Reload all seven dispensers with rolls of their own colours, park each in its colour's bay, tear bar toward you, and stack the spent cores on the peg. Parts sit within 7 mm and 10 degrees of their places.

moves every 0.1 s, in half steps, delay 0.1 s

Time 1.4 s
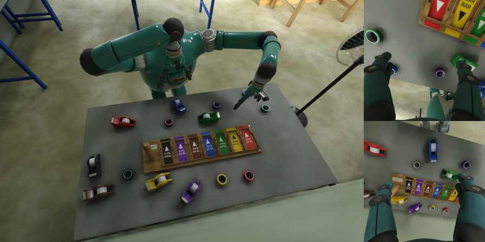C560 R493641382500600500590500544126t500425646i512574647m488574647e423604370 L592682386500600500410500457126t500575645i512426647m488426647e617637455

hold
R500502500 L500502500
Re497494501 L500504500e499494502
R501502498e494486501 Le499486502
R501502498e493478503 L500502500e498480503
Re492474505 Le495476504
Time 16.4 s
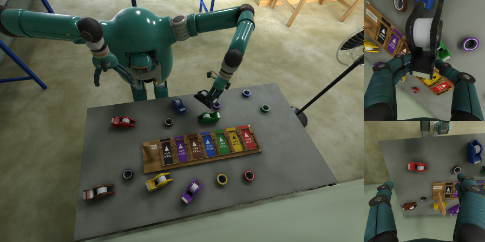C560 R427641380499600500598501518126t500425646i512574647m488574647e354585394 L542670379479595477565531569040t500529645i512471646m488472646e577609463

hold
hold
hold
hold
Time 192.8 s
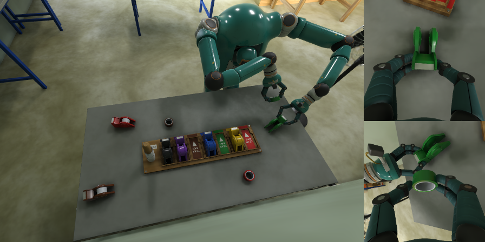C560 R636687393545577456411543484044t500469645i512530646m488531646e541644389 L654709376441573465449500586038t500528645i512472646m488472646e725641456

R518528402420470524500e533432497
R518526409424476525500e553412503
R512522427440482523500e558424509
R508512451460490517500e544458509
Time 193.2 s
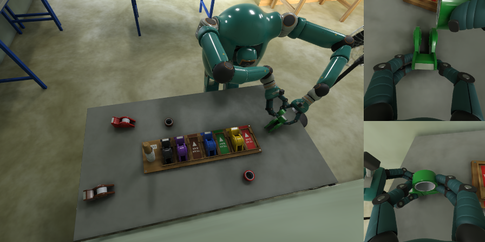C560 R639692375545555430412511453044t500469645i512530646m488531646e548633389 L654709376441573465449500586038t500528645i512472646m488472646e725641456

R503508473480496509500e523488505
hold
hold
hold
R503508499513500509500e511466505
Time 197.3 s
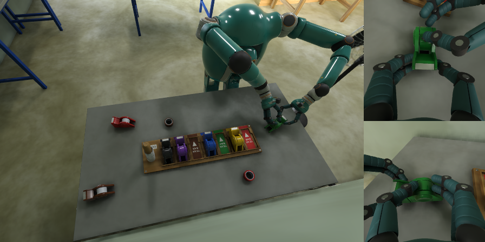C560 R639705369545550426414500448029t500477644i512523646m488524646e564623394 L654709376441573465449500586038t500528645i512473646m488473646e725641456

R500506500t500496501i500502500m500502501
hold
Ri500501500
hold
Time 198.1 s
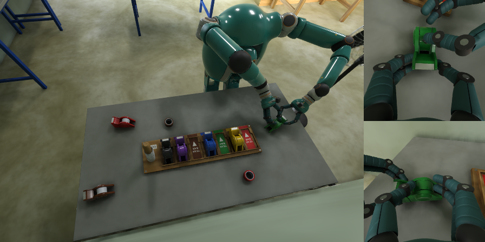C560 R638703370545550426415500448035t500474645i512525646m488526646e563622394 L654709376441573465449500586038t500528645i512473646m488473646e725641456

R470418476512478467500
R459406464515468455500
R444406461517460452500 L500498500
R419416471515456462500 L498480499
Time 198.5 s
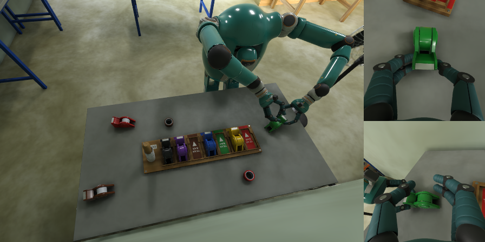C560 R630681364574538444433531433036t500473645i512526646m488526646e527614391 L654709376441573466449500586038t500528645i512473646m488473646e725641456

R397434486511454479500 L489460495498498499500
R381456504507456497500 L465444484499494494500e487458475
R373478513504460512500 L438444474499492490500t500475491i500519494
R370490513501466520500 L416444464499488487500
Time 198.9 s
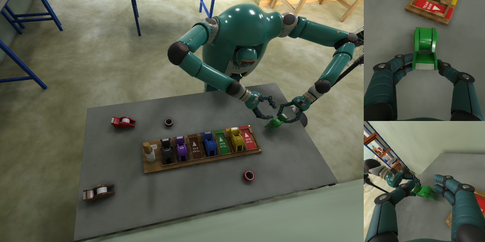C560 R606670365589537473458539418036t500473645i512526646m488526646e490618404 L647699373446575463446503584038t500528645i512473646m488473646e722633451

R371496512500474526500e414494573 L402452460500484486500
R374496507500484533500 L396452459499480483500
R376496503500492540500 L394460462497476479500
R377498502499498545500 L391466465489472476500
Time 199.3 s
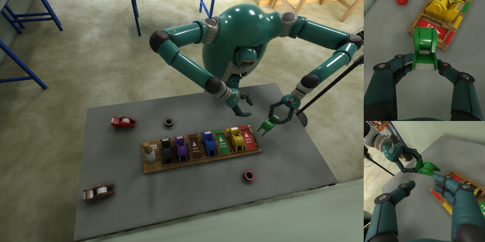C560 R578670367580558484461529413036t500473645i512526646m488526646e475612419 L625689364462581456436512576038t500528645i512473646m488473646e707627432

R376502500499504549500 L386476466486466474500
R375502498498506551500 L382484469484460477500e348486415
R376502496495506552500 L382490473482454484500e333492430
R381502496496506550500 L381496478484450495500
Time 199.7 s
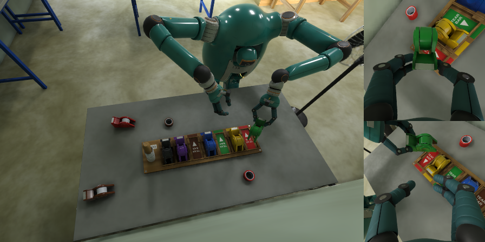C560 R554670367557580481452514414036t500473645i512526646m488526646e470607429 L604685358487580441423529556038t500528645i512473646m488473646e685624417

R392504497498506547500 L381506482489446510500
R420500495497504534500 L381508485491444525500
R447500497498502522500 L382510488493442533500
R477502499500502512500 L384514487492444535500
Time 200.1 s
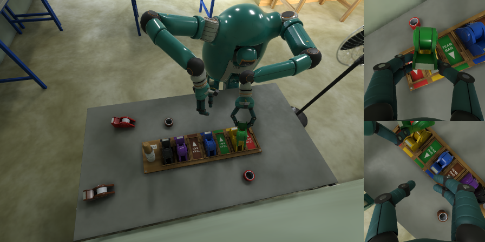C560 R532671366532592477447497415036t500473645i512526646m488526646e467606436 L578686353506575434404523518038t500528645i512473646m488473646e650628409

L395520489490450534500
L423540493493464526500
R500500500 L457556496496478517500
L483556496497490508500
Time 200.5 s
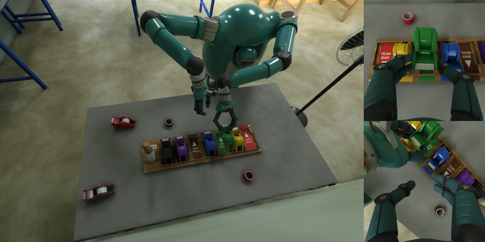C560 R530671366528593477446495416036t500473645i512526646m488526646e466606436 L559692351512574433401502485038t500528645i512473646m488473646e623637415

L496544500
L500522500
hold
hold
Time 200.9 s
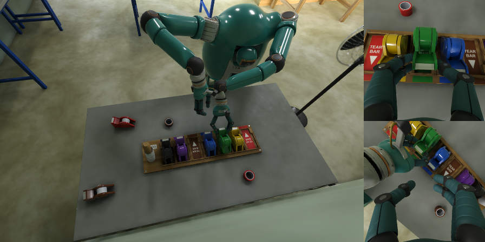C560 R530671366528593477446495416036t500473645i512526646m488526646e466606436 L558700351512573433402500482038t500528645i512473646m488473646e618643417

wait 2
L501506503501502503500
L501512506
L502516504499500502500
L501514503
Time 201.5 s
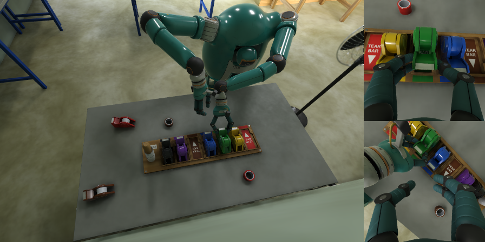C560 R530671366528593477446495416036t500473645i512526646m488526646e466606436 L558701352511574433401499483038t500528645i512473646m488473646e620644416

L499516502
L500518500t500481494i500514496m500515496
L500518500t500493499i500505499m500505499
L500516500t500501500i500499500m500499500
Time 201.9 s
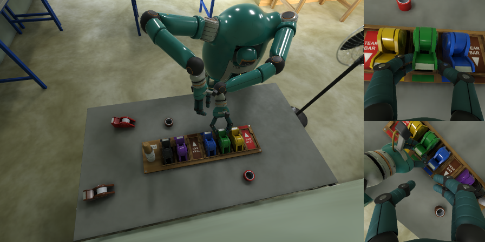C560 R530671366528593477446495416036t500473645i512526646m488526646e466606436 L558705352511573433402499483039t500529645i512473646m488473646e619646417

L500510500t500502500i500498500m500498500
Lt500502500i500498500m500498500
hold
Li500499500m500499500
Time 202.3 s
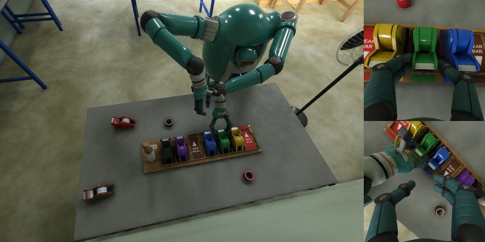C560 R530671366528593477446495416036t500473645i512526646m488526646e466606436 L558707352511573433402499483043t500531646i512470646m488470646e619647417

L501498503
L499486513
L498470525t500501500
L503458533498496503500
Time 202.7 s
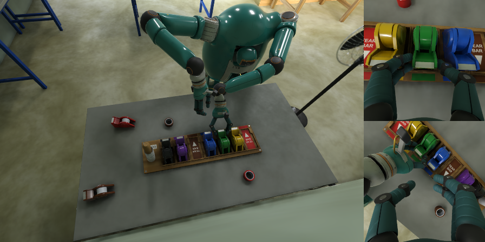C560 R530671366528593477446495416036t500473645i512526646m488526646e466606436 L558706353511573433402499483044t500531646i512470646m488470646e620646417

L517454533493490510500t500504499i500496500m500496500
L550458515484476521500t500508500i500492501m500492501
L583464497474462533500
L603468488467456540500i500494500m500494500
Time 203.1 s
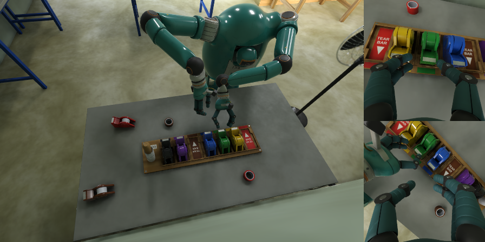C560 R530671366528593477446495416036t500473645i512526646m488526646e466606437 L565695359512568428405485471055t500537645i512465647m488465647e633641412

L612468485462454547500e594478484
L612468485462458552500e586448489
L614466483463462553500e584444495
L615474484468466553500e587458502
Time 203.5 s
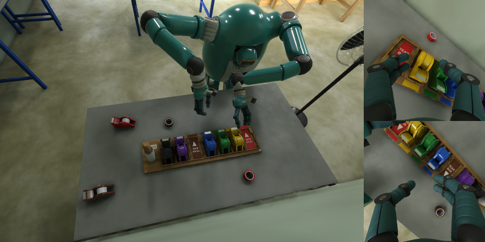C560 R530671366528593477446495416036t500473645i512526646m488526646e466606437 L586688355515552416427449455061t500540646i512461646m488461646e649636410

L617476485473470552500e593466510
L619482486485478550500e611482520
L620486487494482546500e629496533
L622496489506488542500e635498549
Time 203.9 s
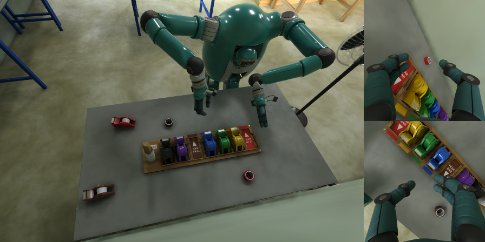C560 R530671366528593477446495416036t500473645i512526646m488526646e466606437 L612683352516541410463418456062t500540646i512461646m488461646e671629412

L620496487514494538500e633484567
L624508490526500534500e629484581
L622512491533504531500e614482588
L625516491537504531500e594476587
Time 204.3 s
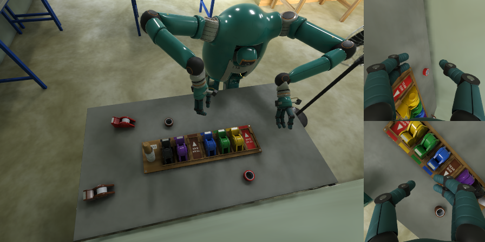C560 R530671366528593477446495416036t500473645i512526646m488526646e466606437 L638683350507553416490416446062t500540646i512461646m488461646e700627426

L622512489535498535500e567470577
L617514488533490538500e546474561
R500500500 L614512486532482540500e533492545
L617516485530472541500e525516531
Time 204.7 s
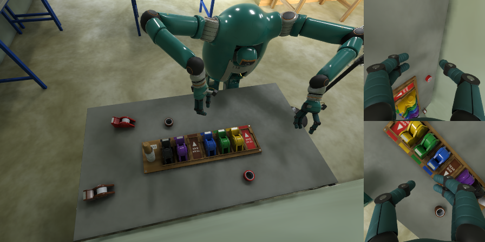C560 R530671366528593476446495416036t500473645i512526646m488526646e466606437 L665686348491573432511433426062t500540646i512461646m488461646e715621443

L621514483531462544500e517524518
L621516483531452544500
L616516482531444544500
L609516483530440541500
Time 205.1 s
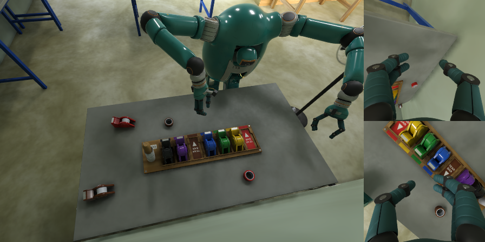C560 R530671366528593477446495416036t500473645i512526646m488526646e466606436 L691690345482583447550461423062t500540646i512461646m488461646e719626447

L602514483529444536500
L584510485523454527500
L560508491517466518500
L534504496509480508500
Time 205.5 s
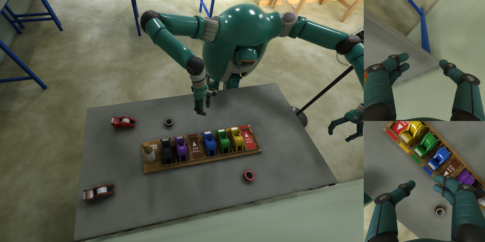C560 R530671366528593477446495416036t500473645i512526646m488526646e466606436 L712693342477587457584495445062t500540646i512461646m488461646e715632440

hold
L503500499
hold
hold
B500498499
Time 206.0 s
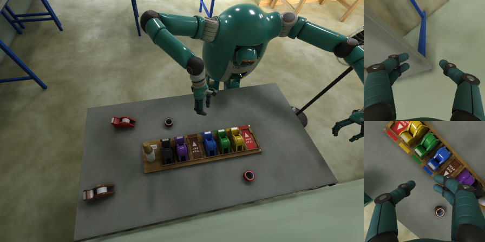C560 R530671366528593477446495416036t500473645i512526646m488526646e466606436 L717694341478588458588500453062t500540646i512461646m488461646e713633438

B501495497
B501492495
B502488492
B502484490
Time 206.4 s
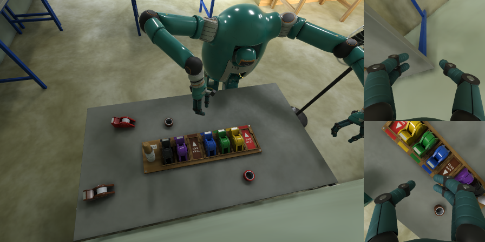C560 R527671366528593476446495416036t500473645i512526646m488526646e462606437 L713694339477588459588500452062t500540646i512461646m488461646e709633435

B502481488
B503478486
B503475484
B504472482
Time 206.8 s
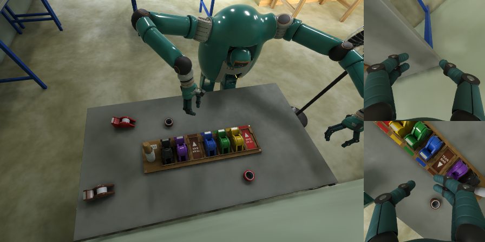C560 R516671366527593475443495418036t500473645i512526646m488526646e455606439 L701694333476588459586500449062t500540646i512461646m488461646e701633430

B504470480
B504468479
B504466478
B504464477
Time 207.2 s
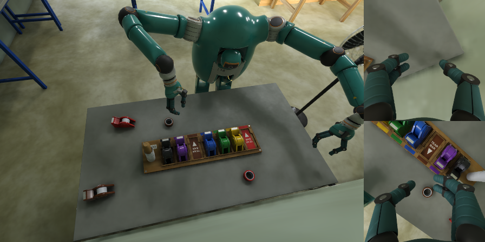C560 R493671367526593474437495422036t500473645i512526646m488526646e435606445 L675694322473588461582500443062t500540646i512461646m488461646e680633417

B504463476
B505462476
B505462476
B505462476
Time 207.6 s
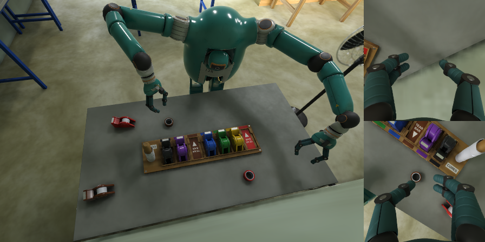C560 R468671370524593472432495427036t500473645i512526646m488526646e416606452 L647694311471588463578500437062t500540646i512461646m488461646e658633406

B504462475
B504462475
B504463476
B505465478
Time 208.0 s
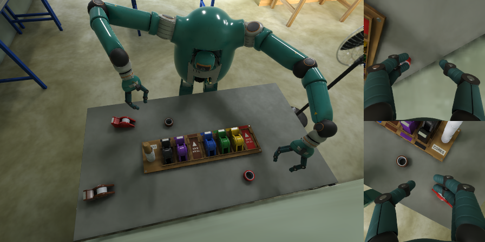C560 R446671374522593470427495432036t500473645i512526646m488526646e402606458 L621694304468588465574500432062t500540646i512461646m488461646e641633398

B505466479
B504468479
B503470480
B503473483
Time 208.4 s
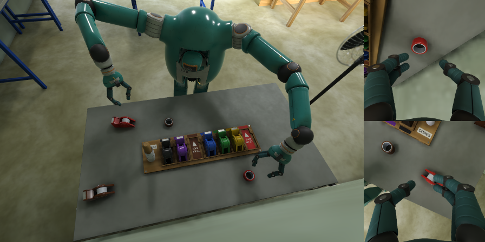C560 R422671380519593469422495437036t500473645i512526646m488526646e383606469 L591694297466588468568500427062t500540646i512461646m488461646e616633389

B503476485
B503480487
B503483488
B502486491
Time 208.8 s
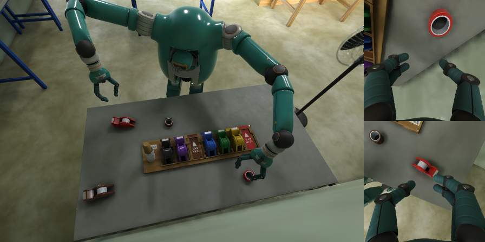C560 R408671385518593468420495441036t500473645i512526646m488526646e373606475 L573694295464588469565500424062t500540646i512461646m488461646e603633385

B501489493
B501493496
B501497498
B501498498
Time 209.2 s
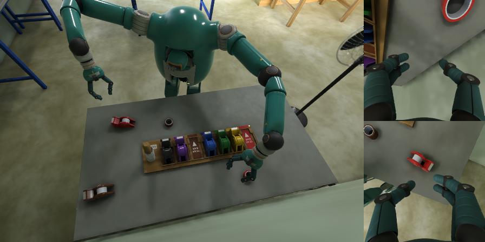C560 R402671387518593468418495442036t500473645i512526646m488526646e370606477 L565693294464588470564500423062t500540646i512461646m488461646e599633384

B502496497
B504492494
B507487491
B510483488
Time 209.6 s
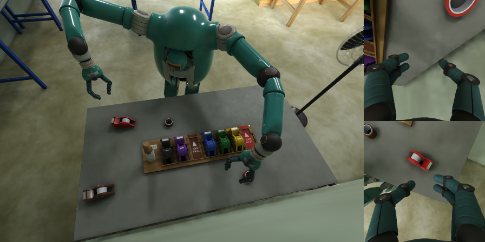C560 R400671388517593467418495443036t500473645i512526646m488526646e368606477 L562694293463588470563500422062t500540646i512461646m488461646e596633383

B512479486
B513476484
B514474481
B516471479
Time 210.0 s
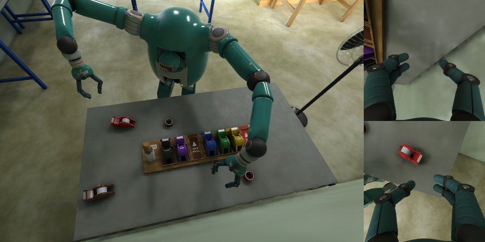C560 R384671390515593467415495447036t500473645i512526646m488526646e355606482 L541694287462588472559500419062t500540646i512461646m488461646e577633374

B518468478
B519466476
B519464474
B520463474
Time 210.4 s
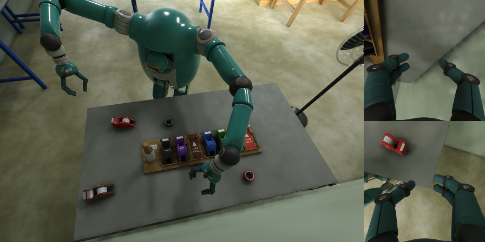C560 R365671393513593466412495452036t500473645i512526646m488526646e344606486 L516694281460588475554500416062t500540646i512461646m488461646e560633367

B521462473
B521462473
B521462473
B520462473
